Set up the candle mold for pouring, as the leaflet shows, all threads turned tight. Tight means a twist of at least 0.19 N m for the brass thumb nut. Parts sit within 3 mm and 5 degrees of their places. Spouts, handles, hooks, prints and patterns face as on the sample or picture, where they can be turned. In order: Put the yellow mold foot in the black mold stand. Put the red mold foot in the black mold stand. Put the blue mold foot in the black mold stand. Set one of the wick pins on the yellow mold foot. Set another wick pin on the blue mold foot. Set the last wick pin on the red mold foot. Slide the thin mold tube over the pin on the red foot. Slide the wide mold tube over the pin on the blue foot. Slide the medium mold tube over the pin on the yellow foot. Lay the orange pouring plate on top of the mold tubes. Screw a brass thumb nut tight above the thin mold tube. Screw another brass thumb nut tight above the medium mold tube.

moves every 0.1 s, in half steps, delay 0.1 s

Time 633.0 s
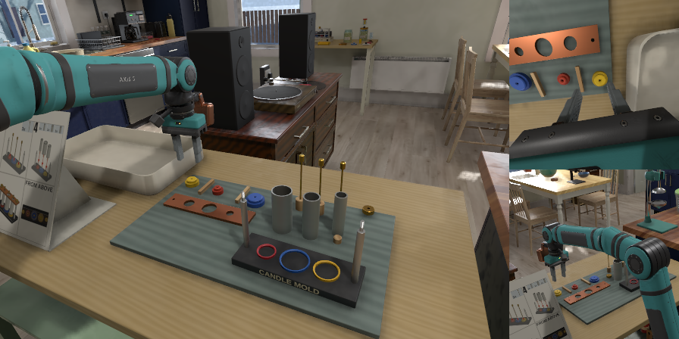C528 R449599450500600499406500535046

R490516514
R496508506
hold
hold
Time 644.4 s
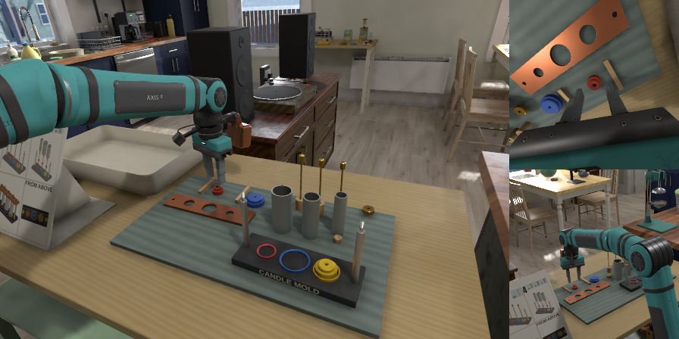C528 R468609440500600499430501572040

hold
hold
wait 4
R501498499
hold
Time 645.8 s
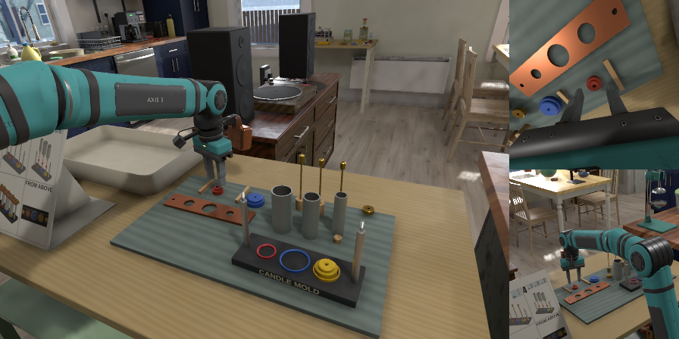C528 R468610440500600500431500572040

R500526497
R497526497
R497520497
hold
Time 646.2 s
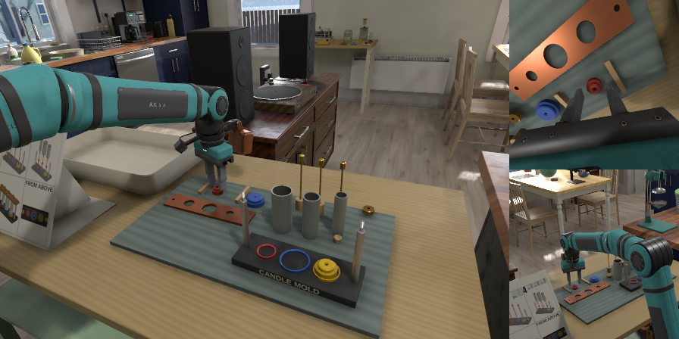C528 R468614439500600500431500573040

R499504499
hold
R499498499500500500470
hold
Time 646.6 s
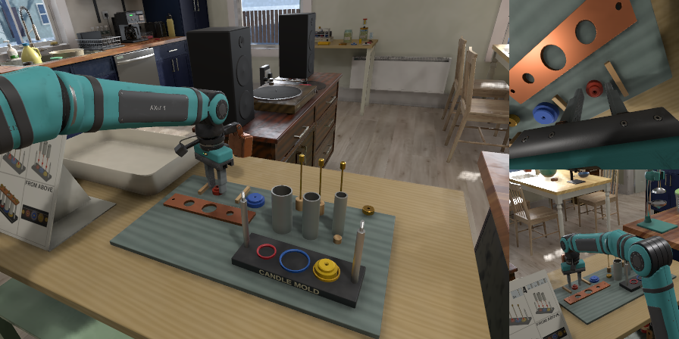C528 R468616439500600500431500572040

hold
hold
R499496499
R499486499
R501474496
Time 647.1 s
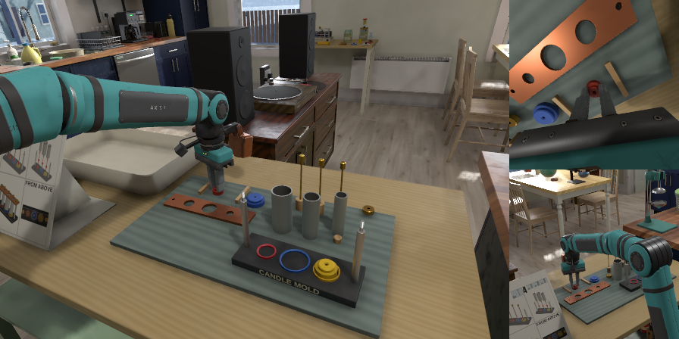C528 R468616439500600500431500572019

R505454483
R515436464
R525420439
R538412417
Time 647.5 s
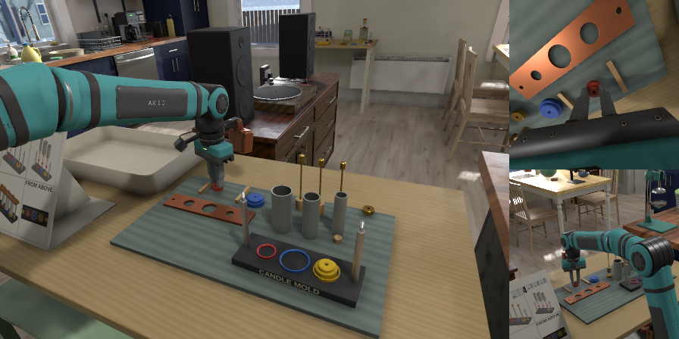C528 R469611438500600500431500572019

R546410403500504500500
R548412394500510500500
R549416390499522499500
R552418387499532499500
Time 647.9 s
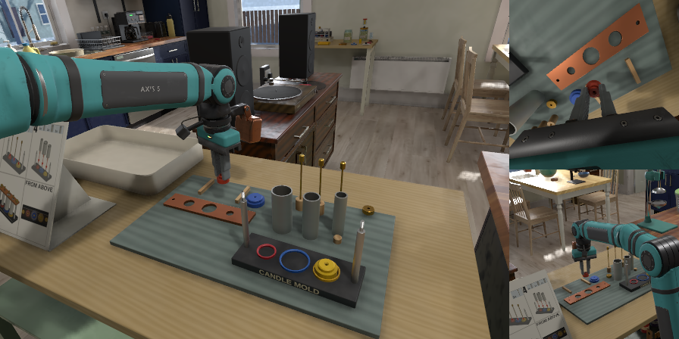C528 R475597424500600501432499574019

R552420386498540499500
R551424385499546502500
R552428382500548500500
R553434380498548499500
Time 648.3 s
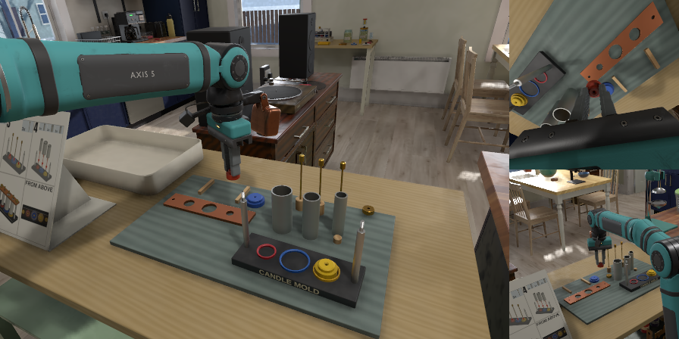C528 R483585407500600501447499585019

R556444376498548499500
R556458374498548499500
R553488381498544499500
R546522395498538499500
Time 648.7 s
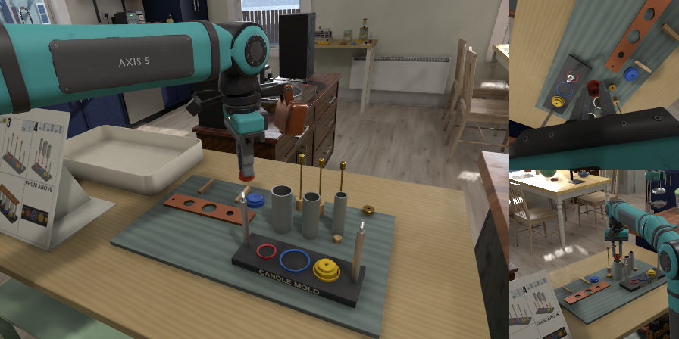C528 R492576388500600501471499596019

R535566422498528500500
R522602447498518500500
R510620473
R502622486
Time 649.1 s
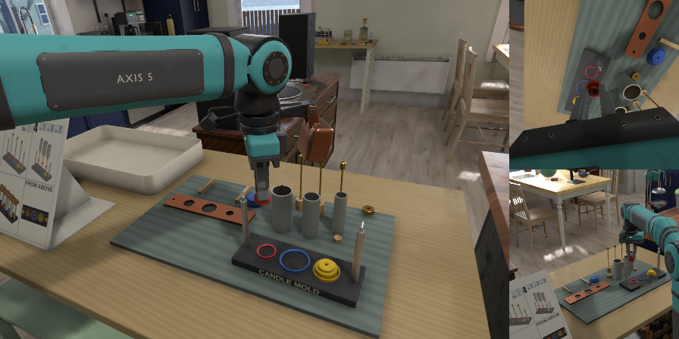C528 R499583374499600500489500599019

R498608496
R498590498
R498564500
R498542500
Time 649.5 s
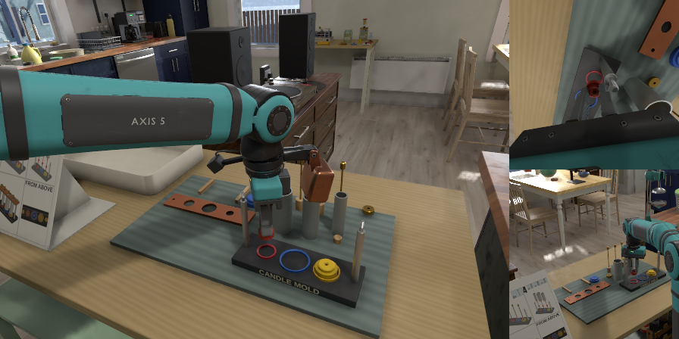C528 R499601372499600500490500600019

R496522500
R498510500
hold
hold
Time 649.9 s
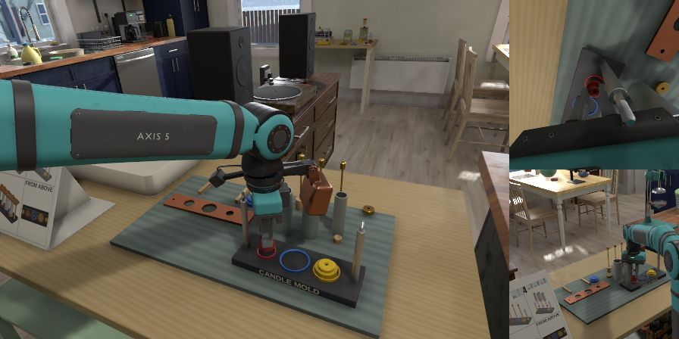C528 R499607372500600500490500600019

R498498498
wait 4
R496498500
hold
hold
R496502500
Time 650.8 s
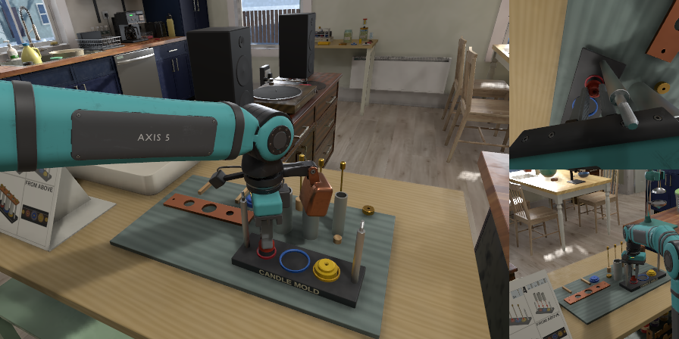C528 R499607372500600500490500600019

R496506500
R496512502
R496516500
R496516500
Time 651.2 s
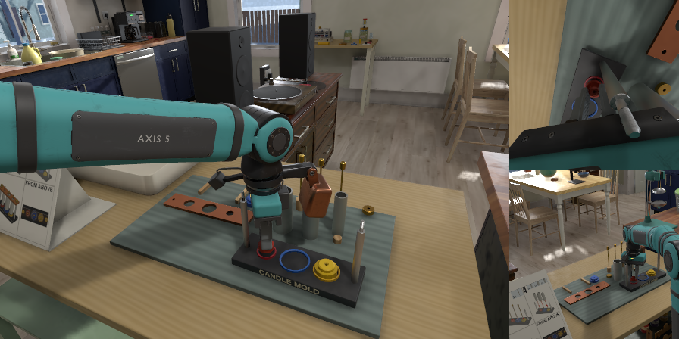C528 R499609373500600500490500600019

R498514500
hold
hold
hold
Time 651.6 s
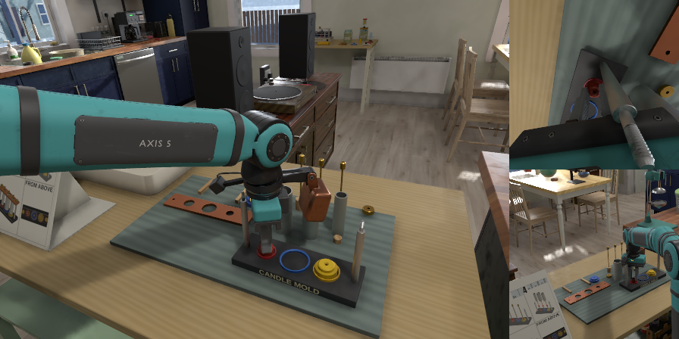C528 R499611373500600500490500600019

R496500498502500498511
hold
hold
R498498500500500500500
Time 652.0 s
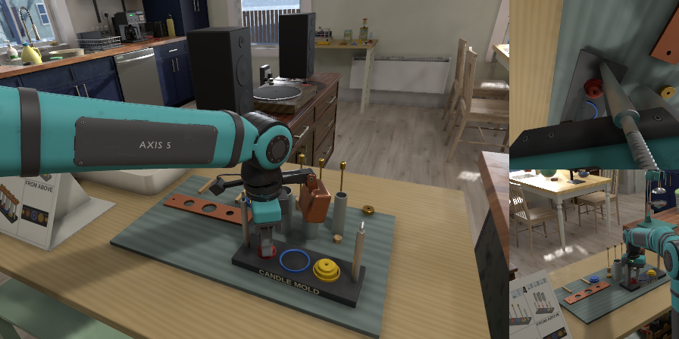C528 R499611373500600500490500600030

R498496500
R498486500
R498472500
R497446506
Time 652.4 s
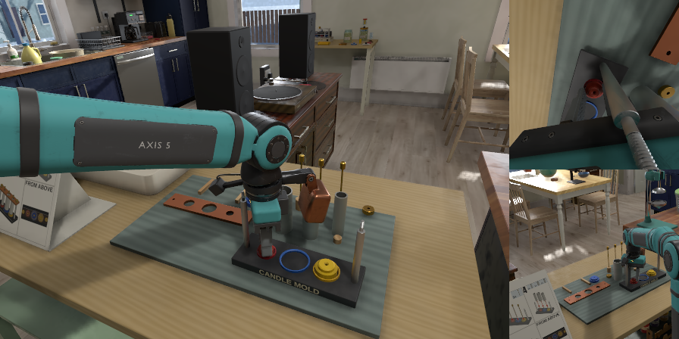C528 R499611373500600500490500600030

R496424516
R494406544
R491402571
R486414603500498500500
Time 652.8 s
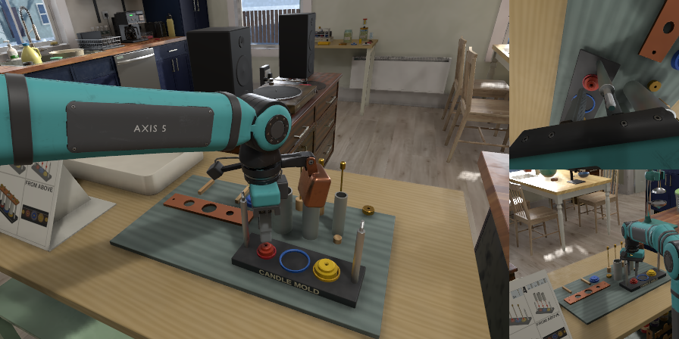C528 R499602375500600500490500600030

R484432625500496500526
R482452637500494500500
R483466643500494500500
R482476645500492500500
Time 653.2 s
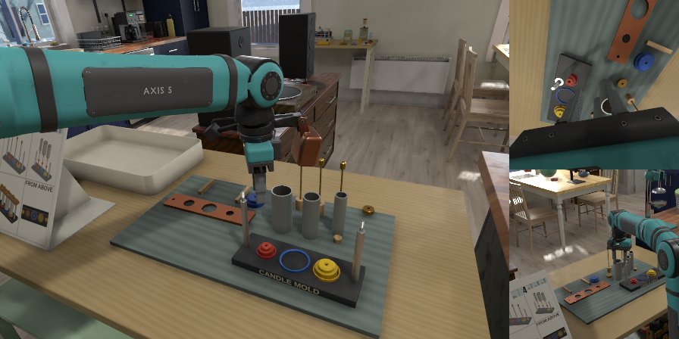C528 R497590392500600500489500599051

R483484641502492500500
R483508627
R487534605502496500500
R490570575
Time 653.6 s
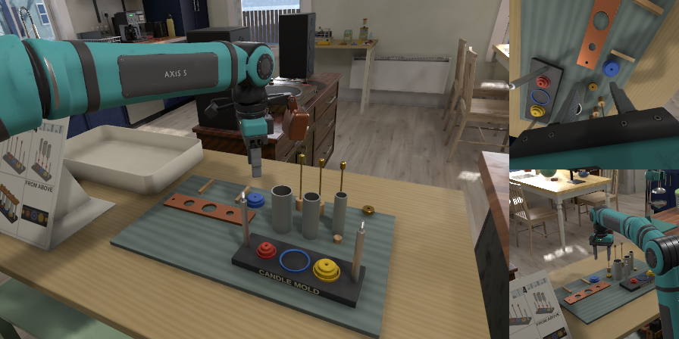C528 R495587414500600500485500599056

R492596547
R495600521
R495590507
R496564501
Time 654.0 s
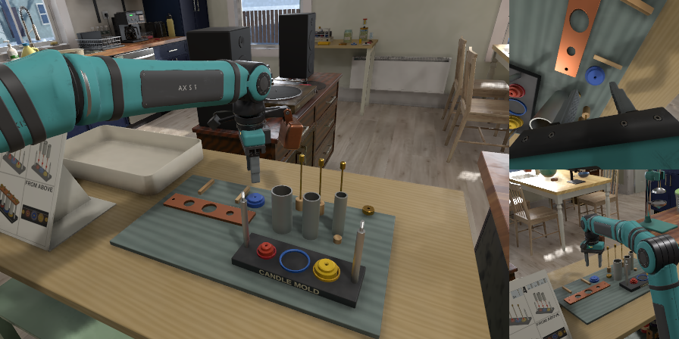C528 R494600424500600500484500599056

R498542500
R498524500
hold
hold
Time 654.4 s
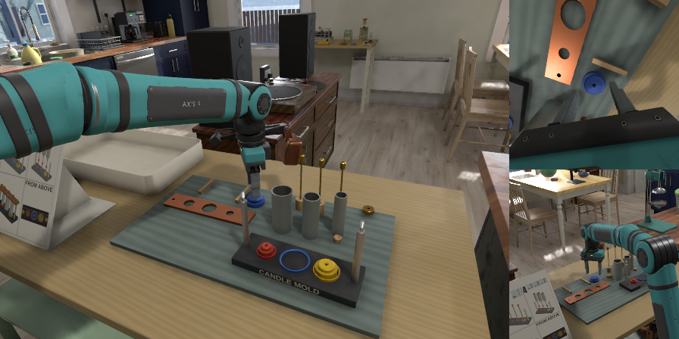C528 R494609425500600500484500599056

hold
R498498498
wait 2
R498504498
R498512498
R498522498
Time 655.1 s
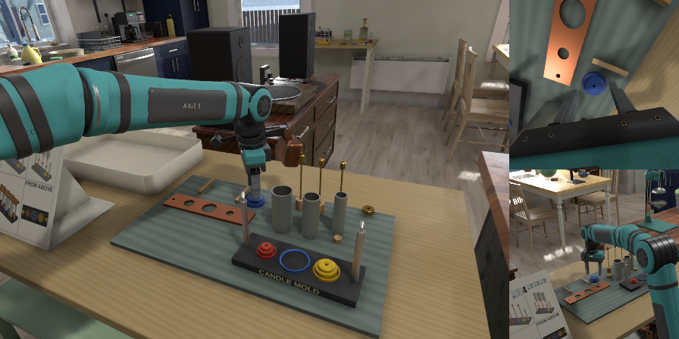C528 R494610425500600500484500599056

R498528498
R498526500
R498520500
R498510500
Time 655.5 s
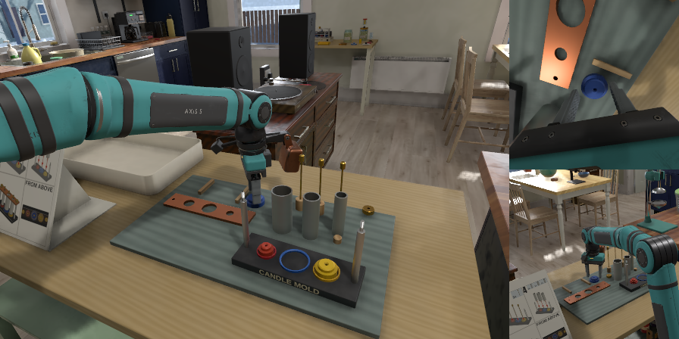C528 R494614425500600500484500599056

hold
hold
R498498498500498500474
hold
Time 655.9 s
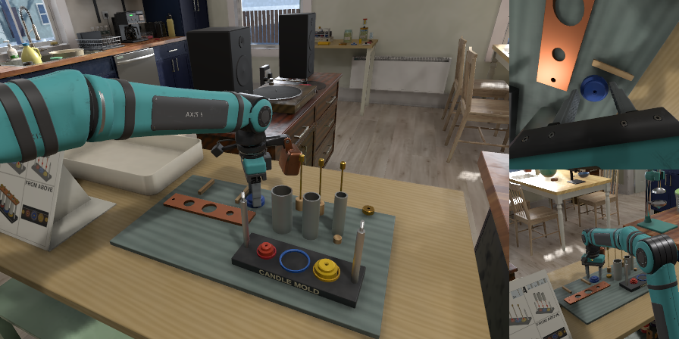C528 R494616425500600500484500599056

hold
R498498500
R498496500
R498486500
R498472500
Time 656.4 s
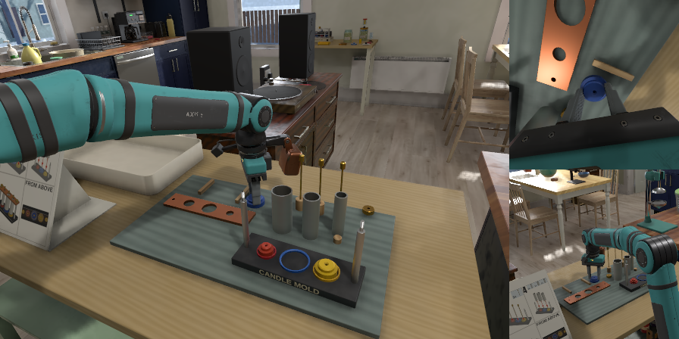C528 R494616425500600500483500599038

R498444500
R498416498500502500500
R499386496
R500366490
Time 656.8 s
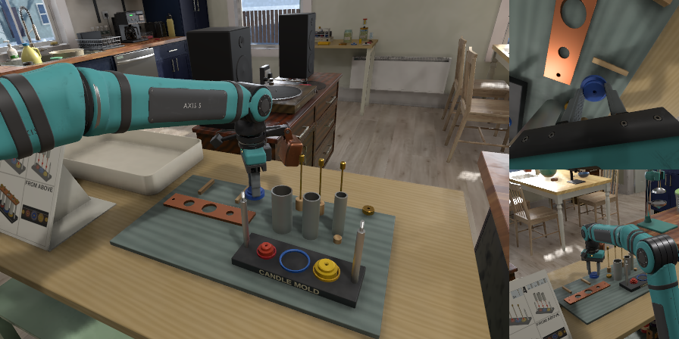C528 R494608425500600500484500599038

R505360472
R513366447
R524396413500502500500
R535432386
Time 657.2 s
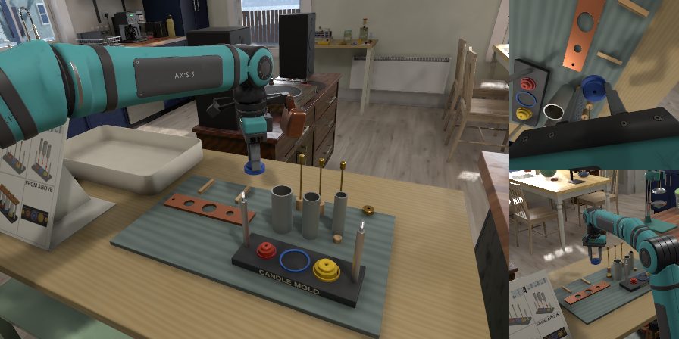C528 R495587420500600500484500599038

R539470369
R542500361
R544522359498502500500
R544538359
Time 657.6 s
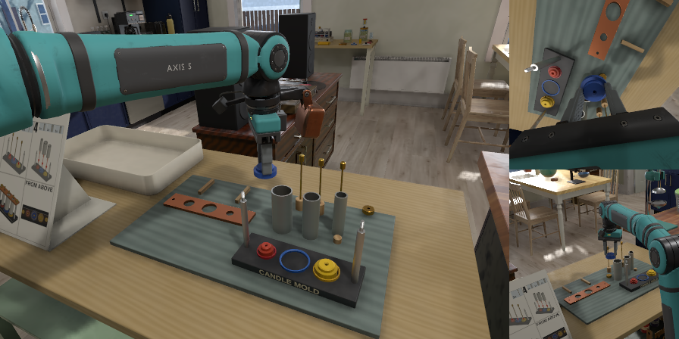C528 R502582400499600501485499599038

R541548363
R540558366
R536568378
R532576393498502498500
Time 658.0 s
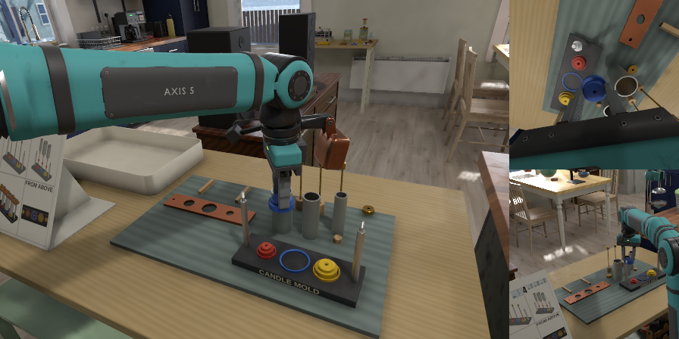C528 R509590379499600500486500599038

R524580419
R514574443
R507558467
R502540484
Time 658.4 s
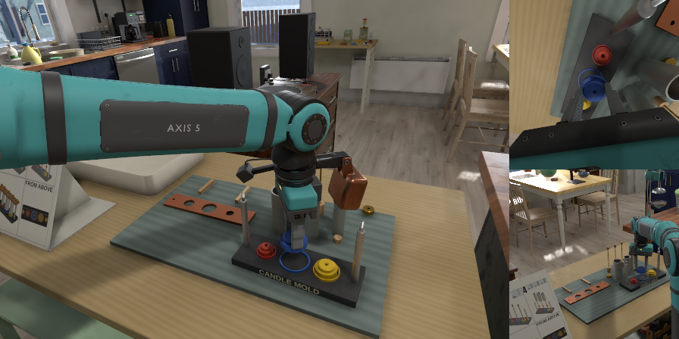C528 R513603367500600500486500599038

R499522492
R498510498
hold
hold
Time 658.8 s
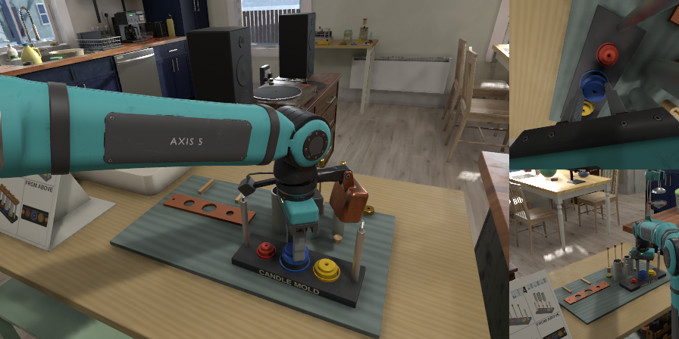C528 R513607365500600500487500599038

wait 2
R496500499502500500500
R496506499
R496512499
R496516497
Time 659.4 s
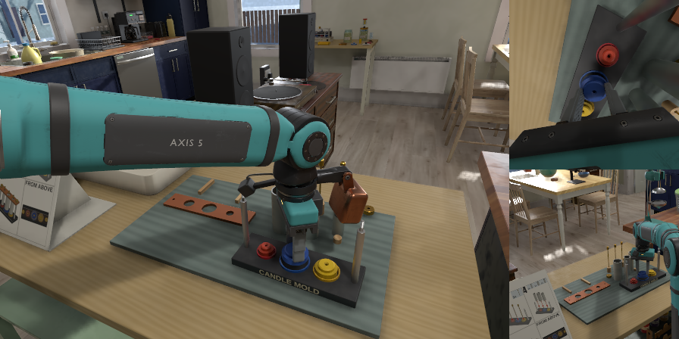C528 R513608365500600500487500599038

R498516500
R498512500
R498506500
hold
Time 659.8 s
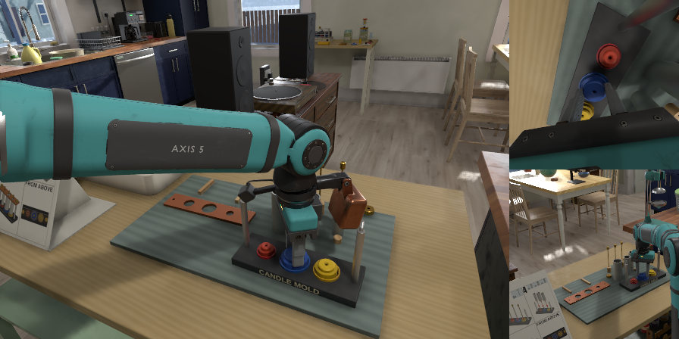C528 R513611365500600500487500599038

hold
hold
R498500498500500500511
hold
hold
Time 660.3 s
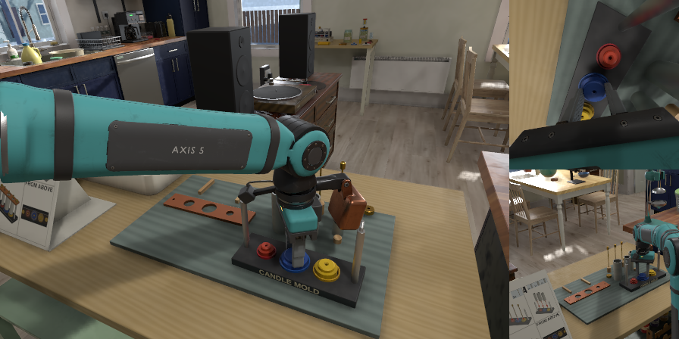C528 R513611365500600500487500599044

hold
R498496500
R498486500
R498470500
R501442504
R508414513500500498500
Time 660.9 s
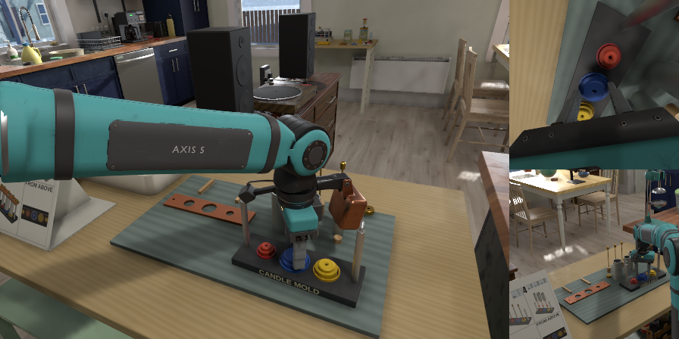C528 R513610365500600500487500599049

R524394534
R541386554
R560392577500500498500
R572406593500500498479
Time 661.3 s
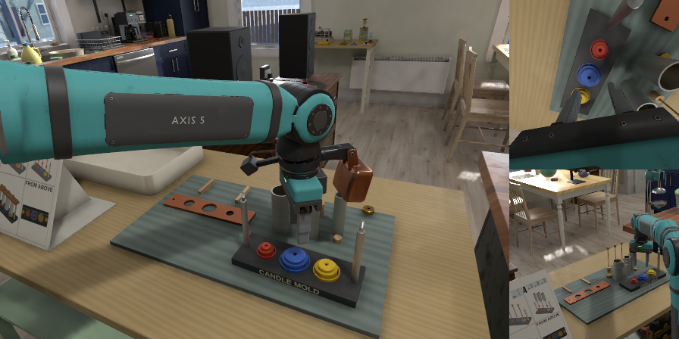C528 R516596369501600500486500599049

R580420606
R584432610
R585444613
R582452608500500498500
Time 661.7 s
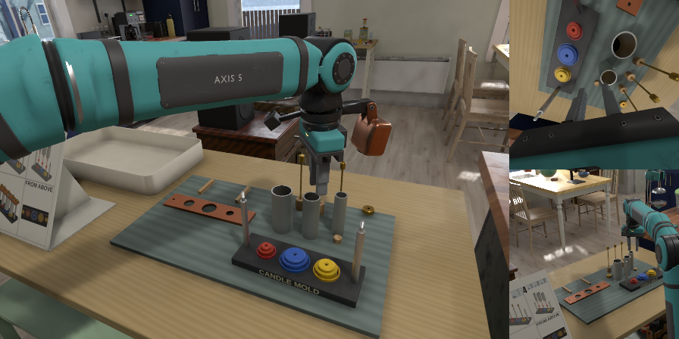C528 R528582384501600500486500599028

R572466597
R560478581
R543492556
R527502536
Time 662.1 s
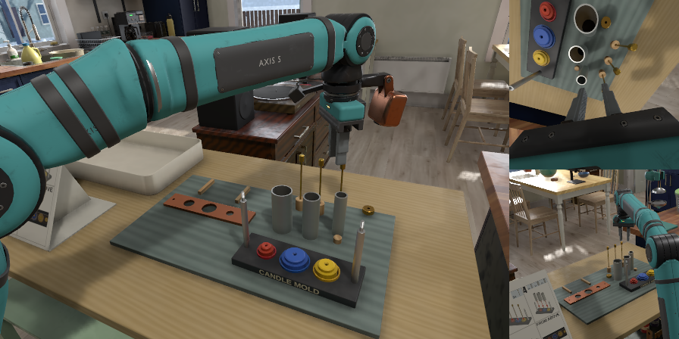C528 R540576400502600500486500599028

R512504518
R505502509
R499500504
hold
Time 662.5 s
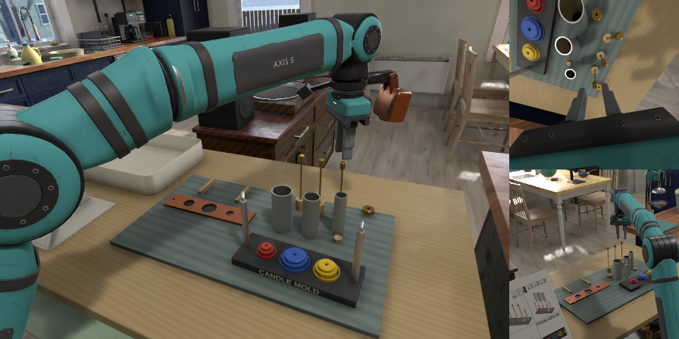C528 R544577405502600500486500599028

hold
hold
hold
R498504498
R498510500500500498500
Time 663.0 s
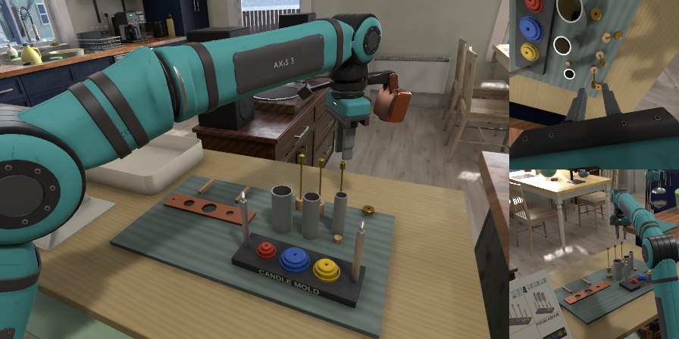C528 R544577405502600500486500599028

R498522500
R498528500
R498532500
R498532498
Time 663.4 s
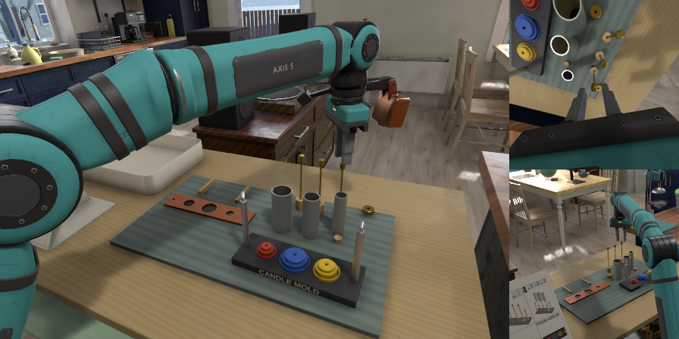C528 R544581405503600500486500599028

R498526500
R498518500
R498510500
hold
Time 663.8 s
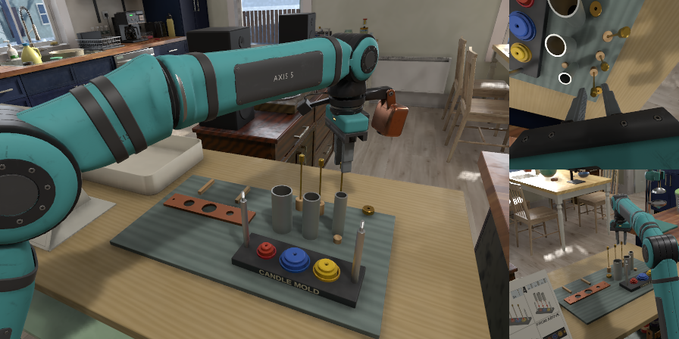C528 R544586405503600500486500599028

hold
R498498498500500500472
hold
hold
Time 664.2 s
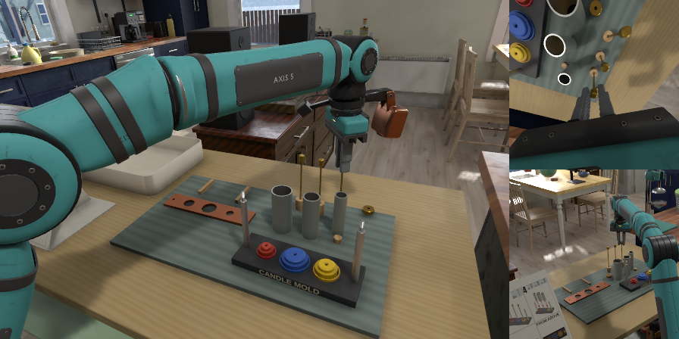C528 R544586405503600500486500599010

hold
R498496500
R498488500
R496476499
R496454497
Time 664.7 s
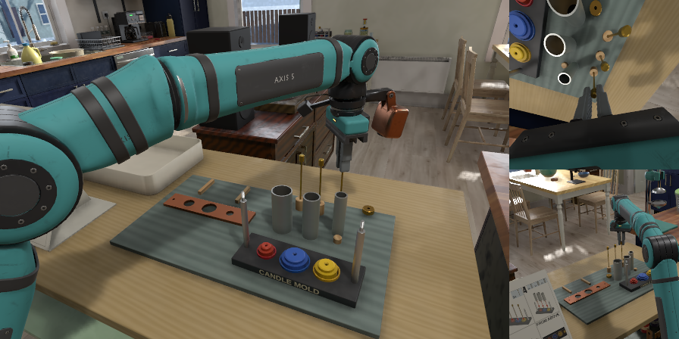C528 R544586405503600500486500599010

R494432497
R495408495500502500500
R493390491
R487382476
